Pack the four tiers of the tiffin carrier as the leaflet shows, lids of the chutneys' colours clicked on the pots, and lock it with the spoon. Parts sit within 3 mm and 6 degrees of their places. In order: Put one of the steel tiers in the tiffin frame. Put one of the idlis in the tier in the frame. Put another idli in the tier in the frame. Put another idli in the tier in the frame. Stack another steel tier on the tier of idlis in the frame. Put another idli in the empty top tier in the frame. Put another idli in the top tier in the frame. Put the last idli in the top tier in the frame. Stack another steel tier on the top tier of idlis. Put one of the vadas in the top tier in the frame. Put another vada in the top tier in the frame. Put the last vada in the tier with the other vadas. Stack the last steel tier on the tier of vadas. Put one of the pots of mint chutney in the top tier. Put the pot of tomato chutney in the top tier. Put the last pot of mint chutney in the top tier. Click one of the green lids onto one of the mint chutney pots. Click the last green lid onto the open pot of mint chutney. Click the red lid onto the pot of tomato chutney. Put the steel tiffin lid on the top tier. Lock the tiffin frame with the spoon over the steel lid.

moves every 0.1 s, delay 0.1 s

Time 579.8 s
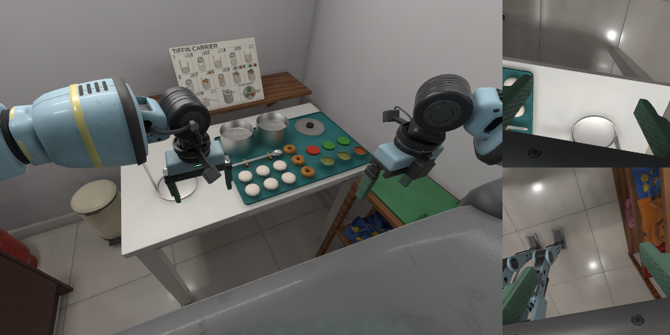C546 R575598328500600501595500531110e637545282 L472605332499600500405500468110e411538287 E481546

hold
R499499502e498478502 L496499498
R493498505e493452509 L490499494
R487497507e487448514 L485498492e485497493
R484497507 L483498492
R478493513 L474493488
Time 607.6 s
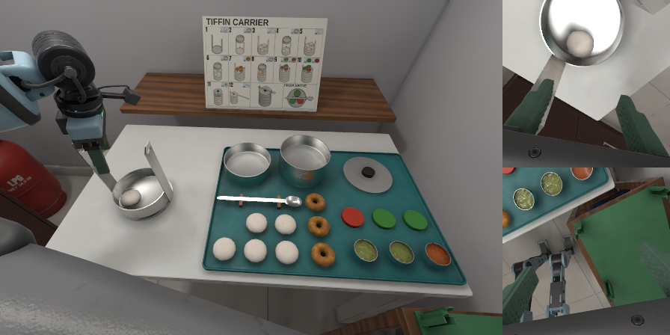C549 R600565271501600501596499472110e629499200 L419591336483598494538501407069e370545289 E516549

L545519477502494494500
L545520477503493494500e509506510
L544520477503493494500e510506511
L545520477503494494500
L545521477503494494500
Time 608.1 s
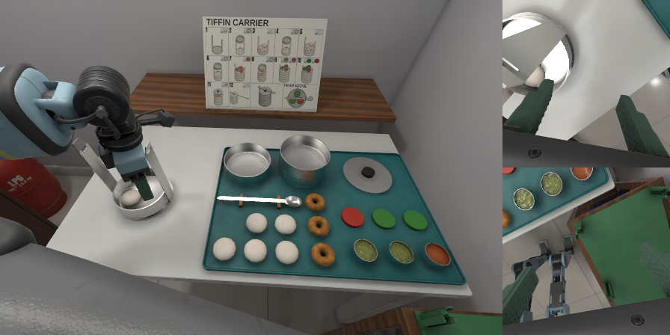C549 R600565271501600501596499472110e629499200 L443601324493600498548502412069e375548294 E516549

L545520478504494494500
L545519477504494494500
L545519477503493494500
L544520478503493494500e530518518
L543520478503494494500e532519517
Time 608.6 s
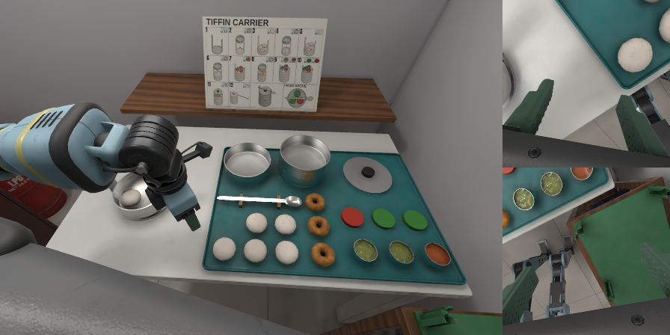C549 R600565271501600501596499472110e629499200 L467612311503600505559502419069e387557304 E516549

L538522481503495495500e530522513
L532525484503495495500e526523507
L520522491502496496500
L508517496501497497500
L502510499
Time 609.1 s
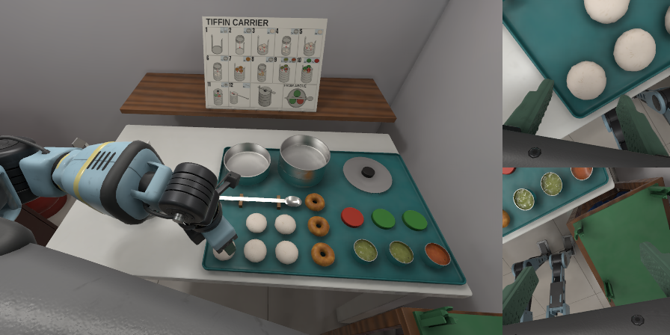C549 R600565271501600501596499472110e629499200 L483623303511599510566501425069e401568309 E516549

hold
hold
hold
L500509500
L500519500
L500526499
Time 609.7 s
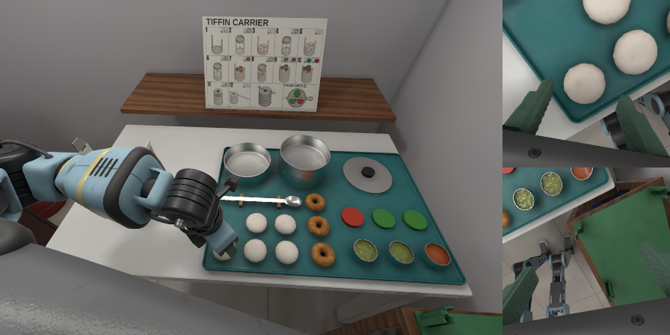C549 R600565271501600501596499472110e629499200 L483626303512599510566500425069e401570308 E516549

L500526500
L500521500
L500514500
L500508500
hold
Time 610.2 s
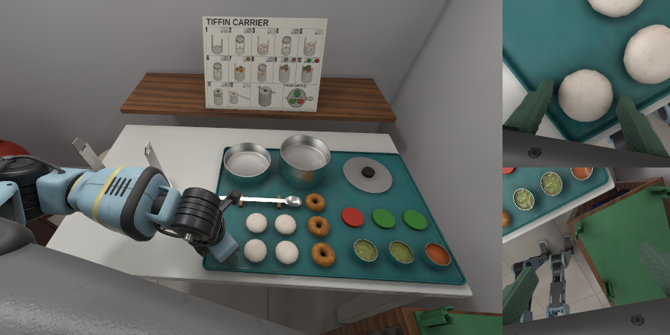C549 R600565271501600501596499472110e629499200 L483638303511599510566500425069e401576306 E516549

hold
L499499500501500500483
hold
hold
hold
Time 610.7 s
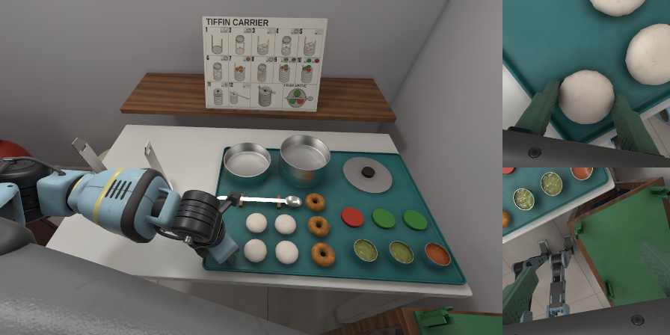C549 R600565271501600501596499472110e629499200 L483639303512599511566501425056e401576305 E516549

hold
hold
L500487500499497500500
L498472502499494500500e500487506
L493460506500492500500e495479507
L488454510500491500500e489475504
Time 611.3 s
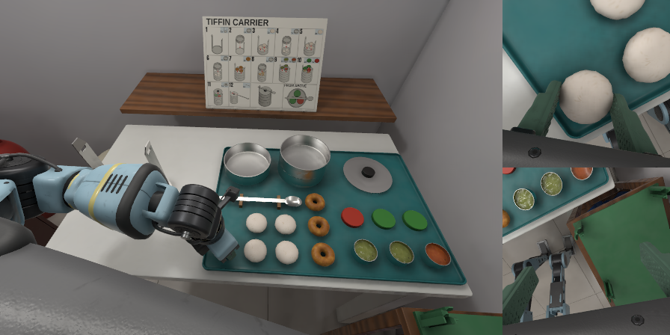C549 R600565271501600501596499472110e629499200 L483633303511599511569500428054e400574306 E516549

L482452515500490500500
L478454518500489501500
L476456519500489501500
L477455519500489500500
L477455519500490500500
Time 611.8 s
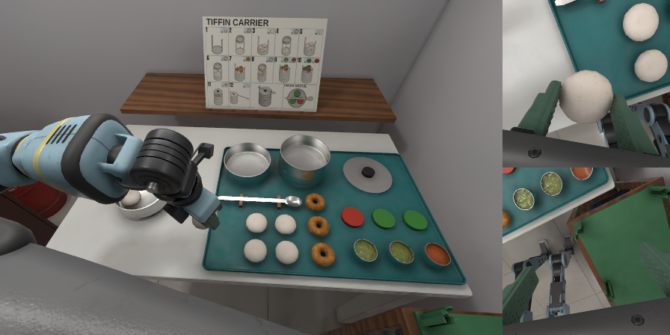C549 R600565271501600501596499472110e629499200 L473608311509599513582501442054e392560306 E516549

L476456520500490500500
L474459522500489500500e482476490
L471462524500489501500
L467470527500489501500
L463479530500489500500
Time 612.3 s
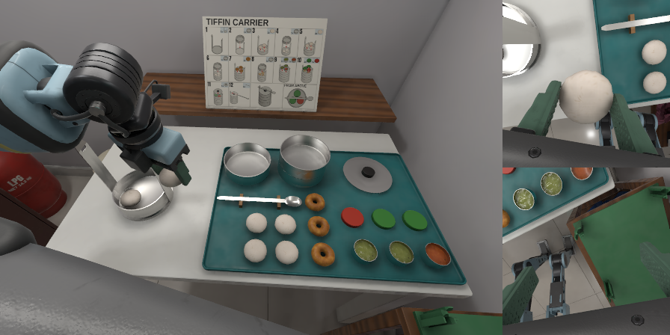C549 R600565271501600501596499472110e629499200 L461587321507599515591500458054e382547301 E516549

L460489533500490500500
L458496534500490500500
L457500534500489501500
L458500534501489501500
L461499532501490500500
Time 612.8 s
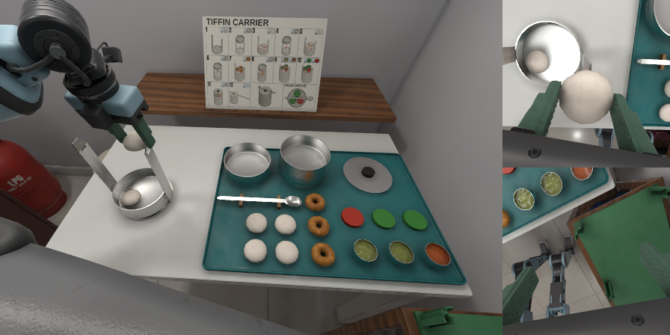C549 R600565271501600501596499472110e629499200 L438579340503599515598500479054e373545293 E516549

L465500529500491500500
L473500522500493500500
L483500514501496500500
L492500506501498501500
L498500502
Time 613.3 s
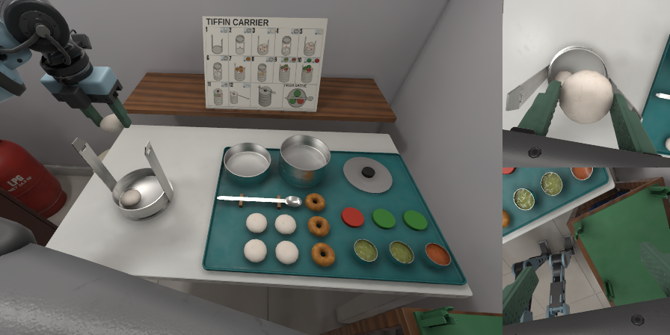C549 R600565271501600501596499472110e629499200 L422579353501599516600500493054e371545290 E516549

hold
hold
L501513500e497499496
L501528500
L500541500
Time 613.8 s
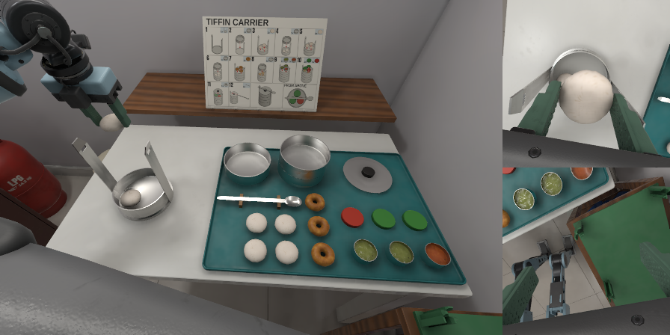C549 R600565271501600501596499472110e629499200 L421581354500599516600501494054e371545290 E516549

L500550500
L499553500
L500553500
L500553500
L500552500
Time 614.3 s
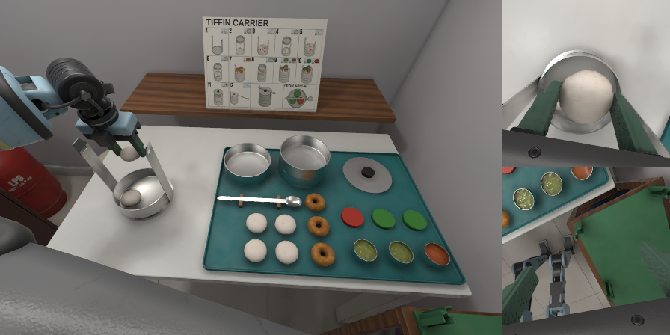C549 R600565271501600501596499472110e629499200 L421608354500599516600501494054e370551288 E516549

L500550499
L500546499e505511504
L500536500
L500524501
L501515500
